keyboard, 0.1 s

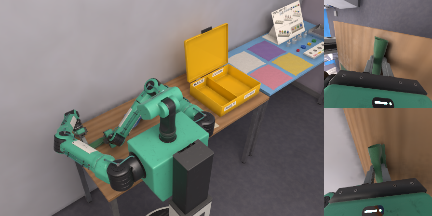R -383 1494 1362, -48 62 62, 39 79 -48, 21. L -498 1493 1292, 38 79 -48, -48 61 63, 25. Base. Camera 1519, -1 67 74, 100 1 0

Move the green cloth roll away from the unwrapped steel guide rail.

R> a5 w6 x9 L> a5 w7 x25
